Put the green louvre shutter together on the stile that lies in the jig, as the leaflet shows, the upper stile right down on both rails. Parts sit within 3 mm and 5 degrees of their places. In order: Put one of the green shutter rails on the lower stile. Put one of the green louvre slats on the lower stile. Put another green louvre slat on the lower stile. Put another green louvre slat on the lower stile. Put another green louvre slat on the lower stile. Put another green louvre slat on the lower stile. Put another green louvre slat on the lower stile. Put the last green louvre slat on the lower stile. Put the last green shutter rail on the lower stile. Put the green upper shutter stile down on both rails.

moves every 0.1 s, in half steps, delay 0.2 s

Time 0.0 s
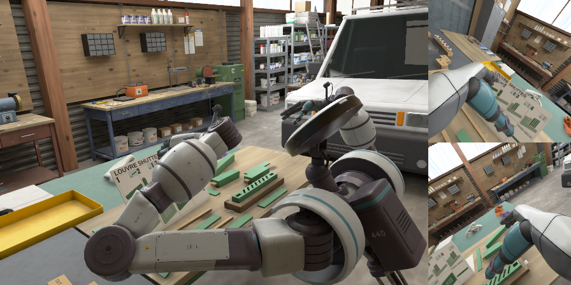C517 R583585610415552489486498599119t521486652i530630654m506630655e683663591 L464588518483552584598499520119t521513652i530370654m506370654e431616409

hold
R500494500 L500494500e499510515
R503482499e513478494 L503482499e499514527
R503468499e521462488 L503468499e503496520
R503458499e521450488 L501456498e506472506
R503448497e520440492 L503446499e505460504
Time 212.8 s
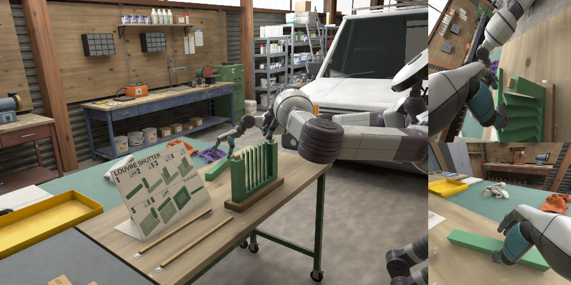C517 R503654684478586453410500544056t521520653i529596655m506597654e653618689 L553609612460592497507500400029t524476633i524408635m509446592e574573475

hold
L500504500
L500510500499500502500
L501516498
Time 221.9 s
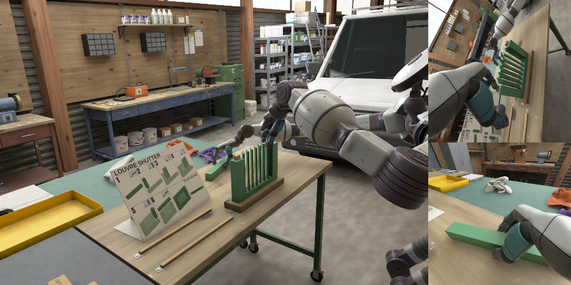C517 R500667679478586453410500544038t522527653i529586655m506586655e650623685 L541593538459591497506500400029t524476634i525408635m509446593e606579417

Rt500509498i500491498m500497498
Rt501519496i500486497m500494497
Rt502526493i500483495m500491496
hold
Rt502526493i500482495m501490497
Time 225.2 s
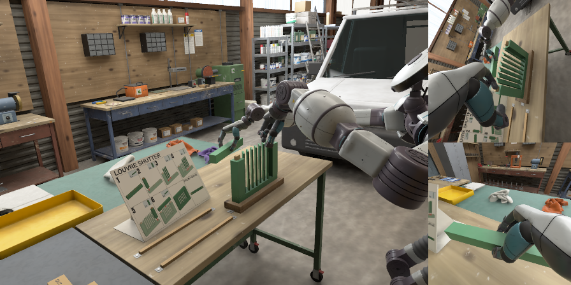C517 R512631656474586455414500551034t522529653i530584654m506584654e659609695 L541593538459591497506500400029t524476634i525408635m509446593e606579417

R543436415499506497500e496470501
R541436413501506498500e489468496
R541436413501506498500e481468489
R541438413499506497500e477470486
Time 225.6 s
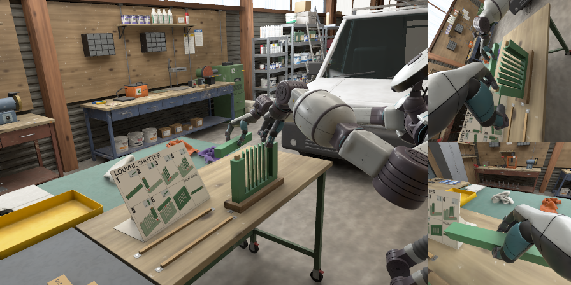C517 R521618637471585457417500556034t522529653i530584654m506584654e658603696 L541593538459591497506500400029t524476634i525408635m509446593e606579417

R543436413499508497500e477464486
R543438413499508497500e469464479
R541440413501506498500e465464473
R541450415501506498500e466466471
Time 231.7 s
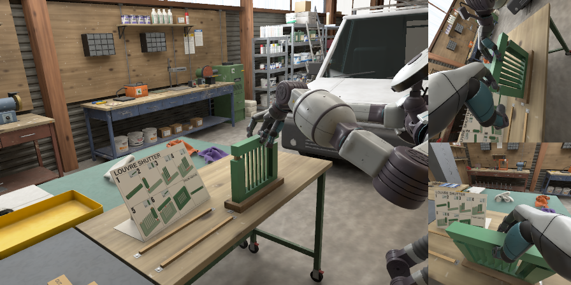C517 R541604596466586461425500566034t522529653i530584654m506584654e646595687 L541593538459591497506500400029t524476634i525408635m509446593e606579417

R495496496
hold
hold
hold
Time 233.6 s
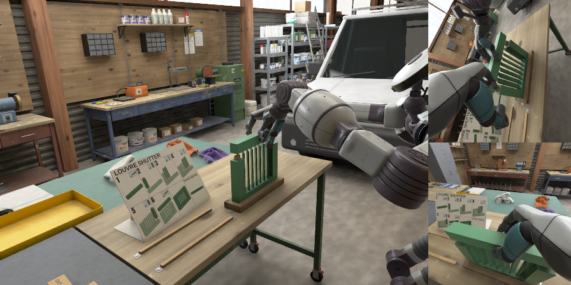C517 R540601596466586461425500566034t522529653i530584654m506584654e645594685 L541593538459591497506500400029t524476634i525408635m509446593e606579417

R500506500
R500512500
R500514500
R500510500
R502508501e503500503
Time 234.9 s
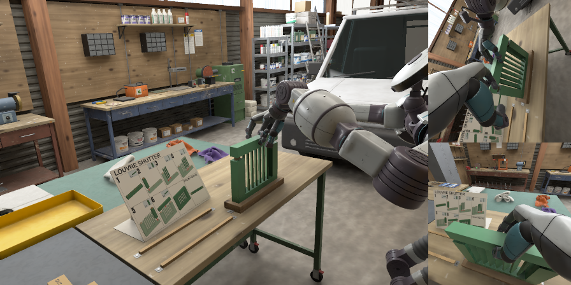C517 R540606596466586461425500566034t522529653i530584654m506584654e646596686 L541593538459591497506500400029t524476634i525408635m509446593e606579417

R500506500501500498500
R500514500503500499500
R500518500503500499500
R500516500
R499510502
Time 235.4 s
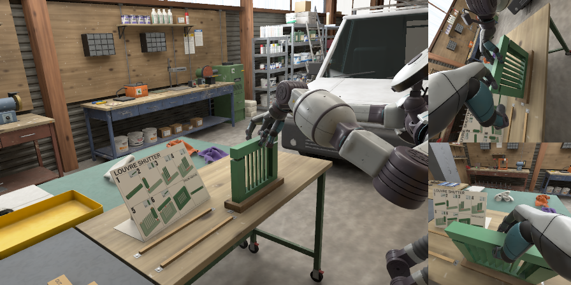C517 R540609596466586462425500566034t522529653i530584654m506584654e645597686 L541593538459591497506500400029t524476634i525408635m509446593e606579417

hold
R502504501
hold
hold
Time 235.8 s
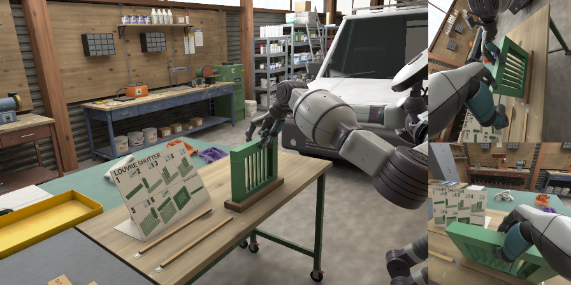C517 R540610595466586462425499566034t522530653i530584654m506584654e646598686 L541593538458591497506500400029t524476634i525408635m509446593e606579417

R499500502t502520495i499487497m500494498
R499498502t501507499i500496499m500498499
Rt500499500i501500500m500501500
R502498501i500501500
Rm500501500
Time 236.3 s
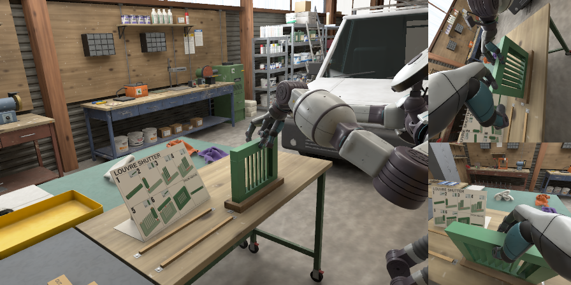C517 R540610596466586462425500566037t522528653i530585655m506585655e645598686 L541593538459591497506500400029t524476634i525408635m509446593e606579417

R500498500t500500499i500501500m500501500
Rt500498500i500503500m500503500
Rt500494500i500507500m500507500
R501496503t499491500i500510500m500509500
R504490506t499490500i500510500m500510500
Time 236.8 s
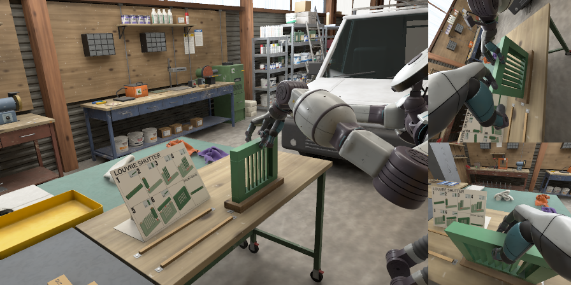C517 R540609596466586462425500566044t522525653i530589655m506590655e645598686 L541593538459591497506500400029t524476634i525408635m509446593e606579417

R507480509t499490500i500510500m500510500e507484509
R512470513t500490500i500510500m500511500e511478512
R519454519t500490500i500511500m500511500e516474516
R526442528t500491500i500509500m500509500e519472517
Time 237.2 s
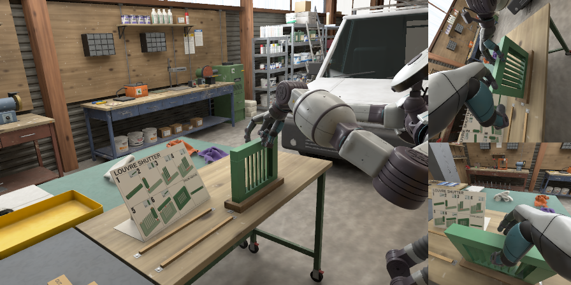C517 R542605598466586462425500566070t521512653i530603655m506603655e647595687 L541593538459591497506500400029t524476634i525408635m509446593e606579417

R535438540t500495500e529472525
R543442551e542474536
R551446565e556478545
R560454572e566486549
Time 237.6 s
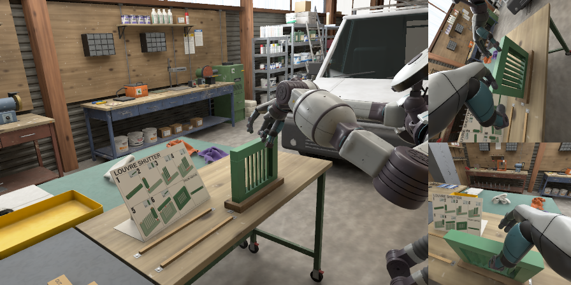C517 R549593606466586463425499566087t521504653i530611655m506612655e653589693 L541593538459591497506500400029t524476634i525408635m509446593e606579417

R563456575e572488549
R564458578e578488549
R564458578e580486545
R564458578e579490541
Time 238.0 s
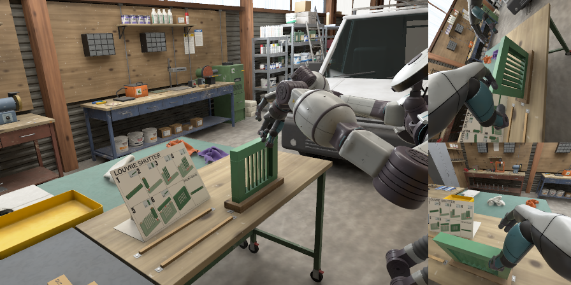C517 R562583622466586463425499566087t521504653i530612655m506612655e669586704 L541593538458591497506500400029t524476634i525408635m509446593e606579417

R564460578e580492537
R562460577e582488533
R559462574e580492530
R553464565e569490522
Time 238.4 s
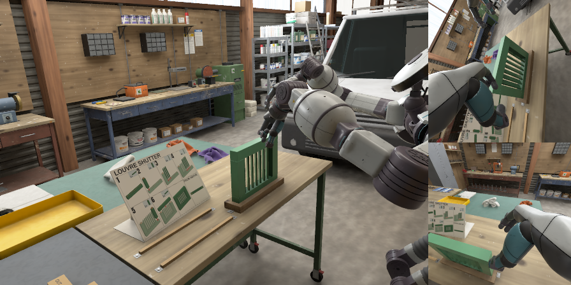C517 R576574638466586463425499566087t521504653i530612655m506612655e687584712 L541593538459591497506500400029t524476634i525408635m509446593e606579417

R540474548
R525482530
R510492514
hold
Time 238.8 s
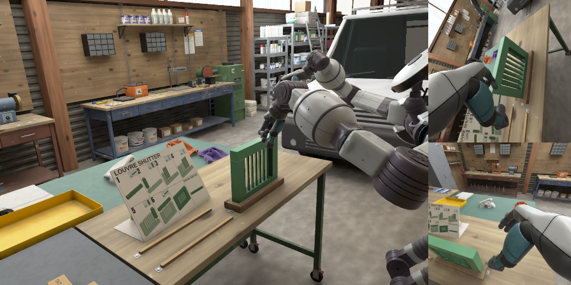C517 R586568649466586462425499566087t521504653i530612655m506612655e699583716 L541593538458591497506500400029t524476634i525408635m509446593e606579417

hold
hold
hold
hold
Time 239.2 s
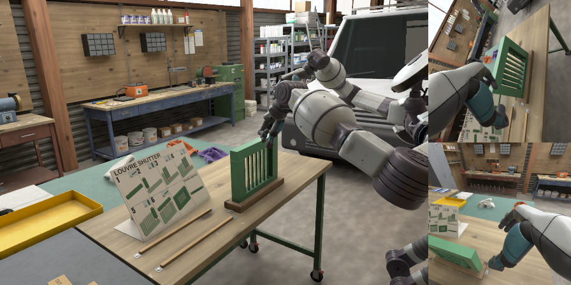C517 R586568650466586462425500566087t521504653i530612655m506612655e699583716 L541593538459591497506500400029t524476634i525408635m509446593e606579417

hold
hold
hold
hold
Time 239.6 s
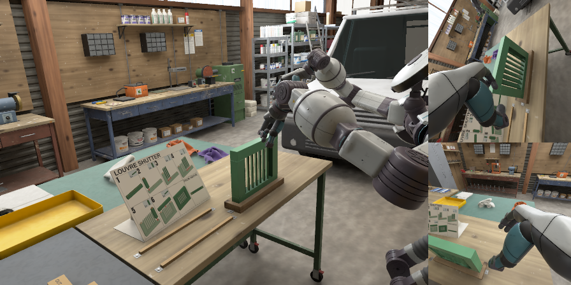C517 R586568650466586462425500566087t521504653i530612655m506612655e699583716 L541593538459591497506500400029t524476634i525408635m509446593e606579417

hold
hold
hold
hold
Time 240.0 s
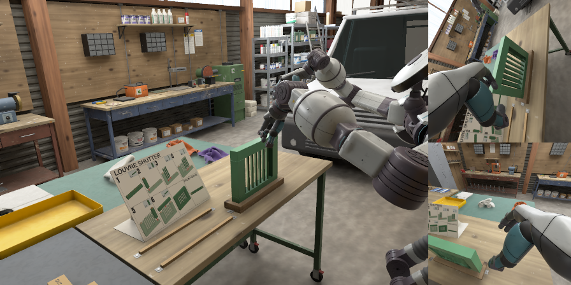C517 R586568650466586462425500566087t521504653i530612655m506612655e699583716 L541593538459591497506500400029t524476634i525408635m509446593e606579417

done
